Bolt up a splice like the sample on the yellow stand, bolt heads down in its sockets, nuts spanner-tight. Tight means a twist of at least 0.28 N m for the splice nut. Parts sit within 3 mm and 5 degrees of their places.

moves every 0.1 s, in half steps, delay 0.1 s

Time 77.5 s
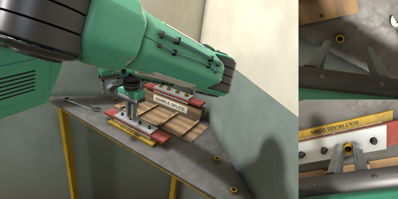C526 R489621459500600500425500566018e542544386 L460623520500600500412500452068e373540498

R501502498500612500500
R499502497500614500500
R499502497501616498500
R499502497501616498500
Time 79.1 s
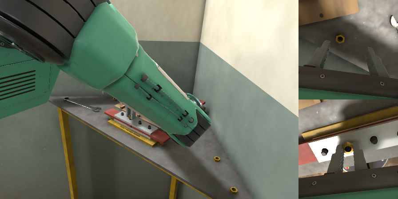C526 R489621459500600500564500423018e527573374 L460623520500600500412500452068e373540498

R501500498500614500500e495504501
R501500498500614500500e500498504
R502500497500614500500e493504500
R502500497500606500500
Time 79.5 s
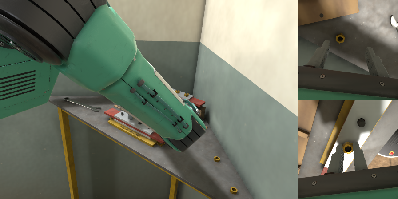C526 R489621459500600500485500401018e525575373 L460623520500600500412500452068e373540498

R502500497500566500500
R502500497498526499500
hold
hold
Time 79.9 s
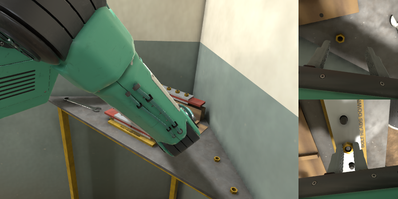C526 R489621459500600500438500422018e522578372 L459623520500600500412500452068e373540498

R502500497500498500511
hold
hold
hold
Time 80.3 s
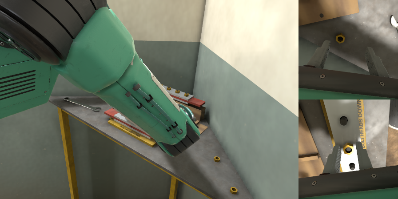C526 R490622459500600500438500422029e522578372 L460623520500600500412500452068e373540498

R498498499500492500500
R499498497500452500500
R499498497500408500500
R502498497500386500500
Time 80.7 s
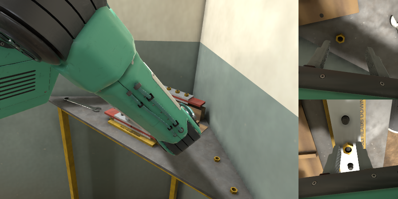C526 R489622459500600500450500413029e523577373 L460623520500600500412500452068e373540498

R502498497502382501500
R499498497502384501500
R499498497500384500500
R500498496500384500500
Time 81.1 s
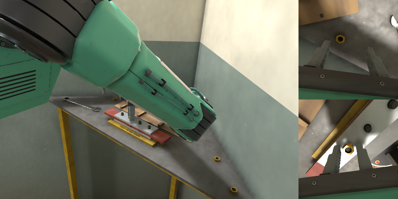C526 R489622459500600500533500406029e532568376 L460623520500600500412500452068e373540498

R499498497499382502500
R499498497499382502500
R501496498502384501500
R502496497502384501500
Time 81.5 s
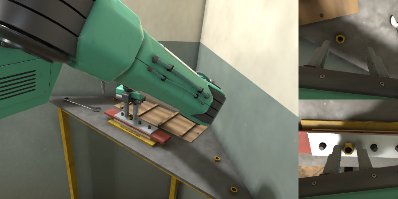C526 R489622459500600500594499465029e537559379 L460623520500600500412500452068e373540498

R502498497499384502500
R499498497499382502500
R499498497502382501500
R499498497502382501500
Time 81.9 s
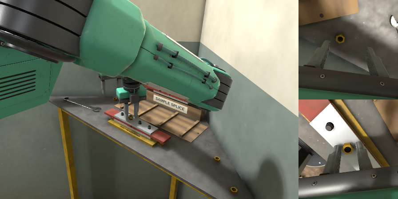C526 R489622459500600500587500549029e540551383 L460623520500600500412500452068e373540498

R501498498500384500500
R501498498500384500500
R499498497500382500500
R499498497499382502500
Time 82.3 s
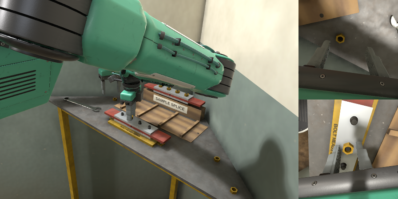C526 R489622459501600500519500598029e542544386 L460623520500600500412500452068e373540498

R499498497499384502500
R502498497500384500500
R499498497500384500500
R499498497499382502500
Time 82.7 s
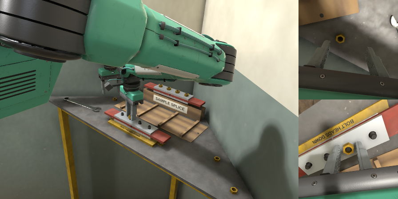C526 R489622459500600500437500578029e543538388 L460623520500600500412500452068e373540498

R499498497501390503486
R502498497500432500500
R502498497500476500500
R500498496500496500500
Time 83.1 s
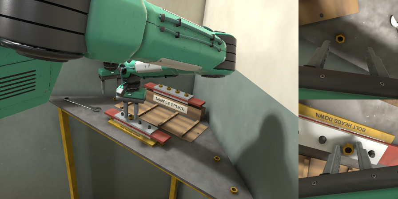C526 R489622459500600500401500516029e543534391 L460623520500600500412500452068e373540498

R499498497
hold
R501498498500508500500
R501498498500548500500
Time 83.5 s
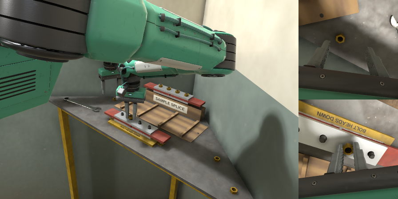C526 R489622459500600500401500514018e543533391 L460623520500600500412500452068e373540498

R501498498501590498496e501524487
R501498498501610498500
R501498498501614498500
R502498497501612498500
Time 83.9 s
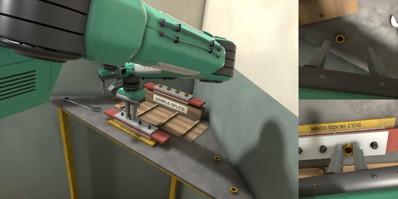C526 R489622459500600499423501564018e543538389 L460623520500600500412500452068e373540498

R502498497503612499500
R502498497500614500500
R502498497500614500500
R502498497501614498500
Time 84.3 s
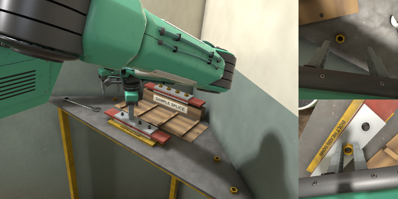C526 R489622459500600500486500599018e542543386 L459623520500600500412500452068e373540498

R502498497499614497500
R502498497498614499500
R502498497500614500500
R502498497501614498500
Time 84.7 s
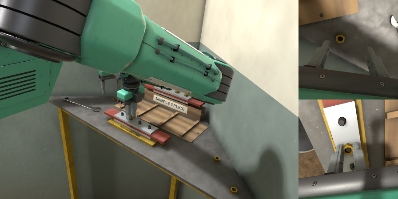C526 R489622459500600500573500568018e541549383 L460623520500600500412500452068e373540498

R502498497499614497500e483538485
R502498497498614499500
R502498497500614500500
R500498496501614498500
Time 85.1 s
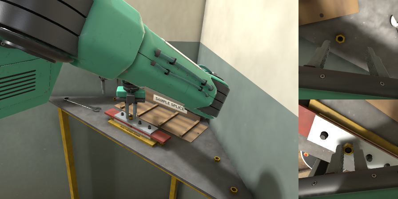C526 R489622459500600500600500490018e538557380 L460623520500600500412500452068e373540498

R500498496498614499500
R500498496498614499500
R500498496500614500500
R499498497500612500500
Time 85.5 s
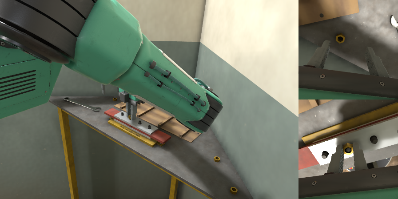C526 R489622459500600500558500419018e534565377 L460623520500600500412500452068e373540498

R499498497498614499500
R499498497498614499500
R501498498500614500500
R501498498500612500500
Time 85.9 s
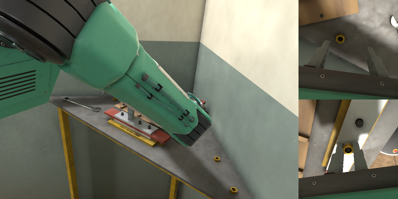C526 R489622459500600500477500403018e527573374 L460623520500600500412500452068e373540498

R501498498501606498500e455538490
R501498498501568498500
hold
hold
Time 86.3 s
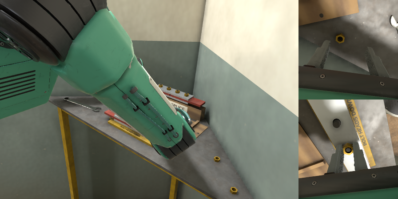C526 R489622458500600500420500441018e519580371 L459623520500600500412500452068e373540498

hold
R501496498500500500511
hold
hold
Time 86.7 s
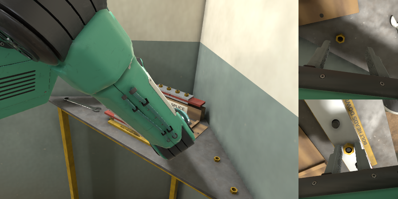C526 R490622459500600500418500442029e519580371 L460623520500600500412500452068e373540498

hold
R499498497502472501500
R499498497502426501500
R502498497500394500500
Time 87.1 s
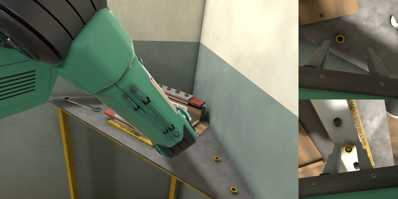C526 R489622459500600500428500430029e520579371 L460623520500600500412500452068e373540498

R502500497500384500500
R499498497500384500500
R499498497500384500500
R499498497502382501500
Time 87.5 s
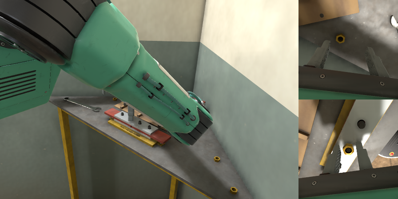C526 R489622459501600500505500400029e529571374 L460623520500600500412500452068e373540498

R500498496501382503500
R500498496499384502500
R499498497500384500500
R499498497502382501500
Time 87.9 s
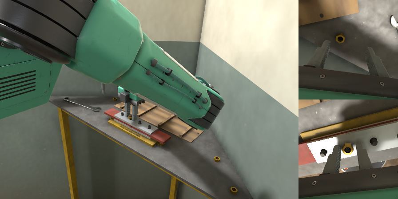C526 R489622459500600500573500432029e535562378 L460623520500600500412500452068e373540498

R499496497501382503500
R501496498500384500500
R501498498500384500500
R499498497500384500500
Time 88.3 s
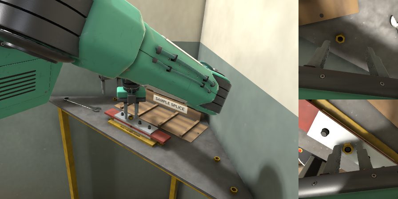C526 R489622459500600500599500512029e539554381 L460623520500600500412500452068e373540498

R499498497501384503500
R499498497499382502500
R502498497500382500500
R501498498502382501500
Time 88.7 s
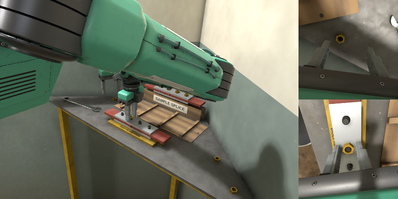C526 R489622459500600500545500589029e542547384 L460623520500600500412500452068e373540498

R499498497499384502500
R499496497500384500500
R499496497500382500500
R500498496500382500500
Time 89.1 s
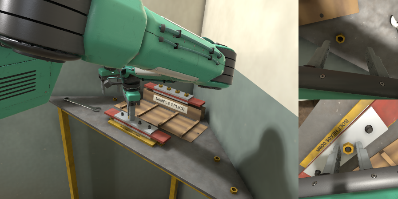C526 R489622459500600500471500596029e543540387 L460623520500600500412500452068e373540498

R499498497499382502500
R499498497499410502486
R501498498500456500500
R502500497500488500500
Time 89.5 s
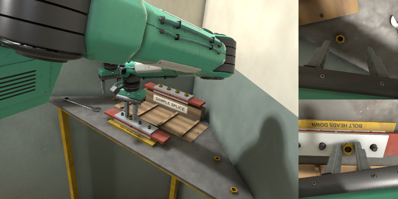C526 R489622459500600500410500543018e543535390 L460623520500600500412500452068e373540498

hold
R502498497500528500500
R502498497500574500496
R502498497501606498500e496532486
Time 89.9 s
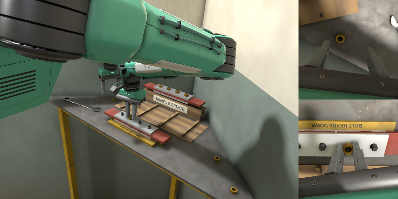C526 R489622459500600500412500548018e543535390 L460623520500600500412500452068e373540498

R502498497501616498500
R502500497500618500500
R501498498500618500500
R501498498499618497500
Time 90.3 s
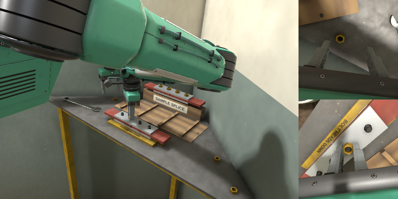C526 R489622459500600500475500597018e543542386 L460623520500600500412500452068e373540498

R501498498501618498500
R502498497500618500500
R502498497500618500500
R502498497501618498500
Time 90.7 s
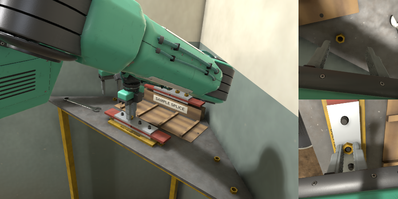C526 R489622459500600500567500574018e541548384 L460623520500600500412500452068e373540498

R502498497501618498500
R502498497500618500500
R501498498498618499500
R501498498499618497500
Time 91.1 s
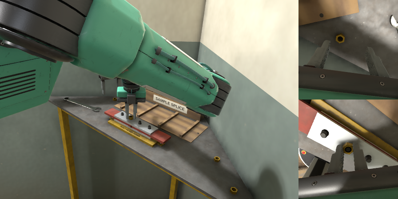C526 R489622459499600500600501495018e539555380 L460623520500600500412500452068e373540498

R499498497501618498500
R502498497500618500500
R502498497500618500500
R501498498498618499500
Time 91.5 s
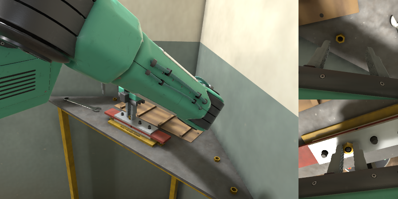C526 R489622459499600500560500420018e535563377 L460623520500600500412500452068e373540498

R501498498499618497500e465544489
R501498498501618498500
R501498498500618500500
R501498498500618500500
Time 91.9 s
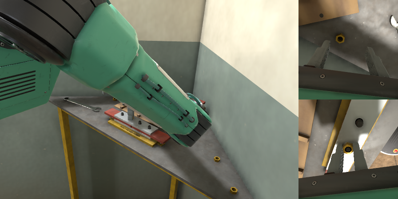C526 R489622459500600500477500403018e528572374 L460623520500600500412500452068e373540498

R501498498501618498500
R502498497501590498500
R502498497500544500500
R502498497500512500500
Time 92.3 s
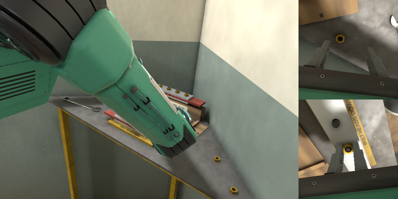C526 R489622459500600500418500443018e520580371 L459623520500600500412500452068e373540498

hold
hold
R501498498500498500511
hold
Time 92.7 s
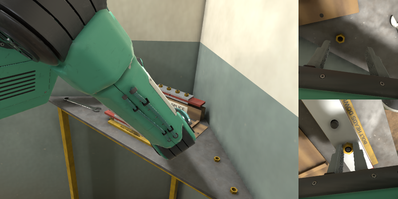C526 R489622459500600500416500445020e520580371 L460623520500600500412500452068e373540498

hold
hold
R498498496500474500500
R499498497500428500500
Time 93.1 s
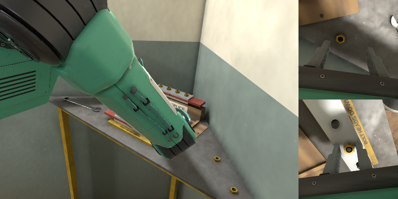C526 R489622459500600500418500443029e520580371 L460623520500600500412500452068e373540498

R502498497502394501500
R502498497502382501500
R499498497500382500500
R499498497500384500500
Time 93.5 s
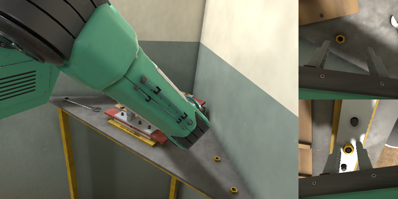C526 R490622459500600500481500402029e527573373 L460623520500600500412500452068e373540498

R499498497502384501500
R499498497502382501500
R499498497500382500500
R499498497499382502500
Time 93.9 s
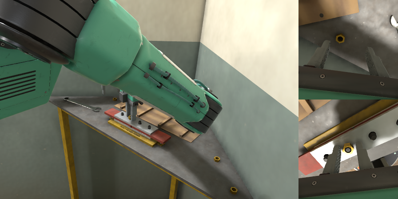C526 R489622459501600500563500422029e534565377 L460623520500600500412500452068e373540498

R501498498499382502500
R502498497500384500500
R500496496502384501500
R499496497501384503500
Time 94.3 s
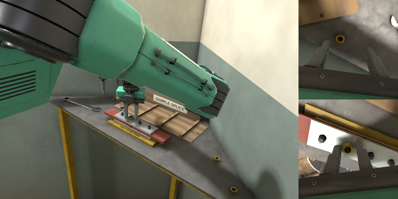C526 R489622459501600500600499498029e538556381 L460623520500600500412500452068e373540498

R501498498499384502500
R499498497500382500500
R499498497502382501500
R499498497502382501500
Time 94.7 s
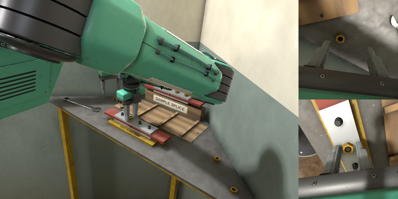C526 R489622459500600500574500568029e541549384 L460623520500600500412500452068e373540498

R502498497500382500500
R499498497500382500500
R499498497499384502500
R499498497499384502500
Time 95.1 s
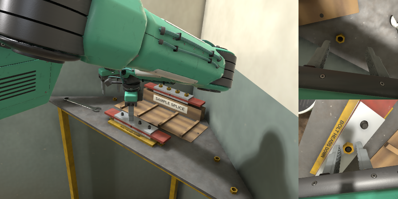C526 R489622459500600500484500599029e543542387 L460623520500600500412500452068e373540498

R501498498500382500500
R501496498500382500500
R499498497500408500486
R500498496500456500500
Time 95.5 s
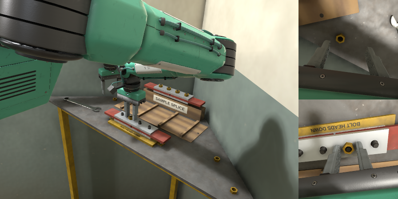C526 R489622459500600500415500553029e543536390 L460623520500600500412500452068e373540498

hold
hold
R500498496500526500500
R500498496500572500496
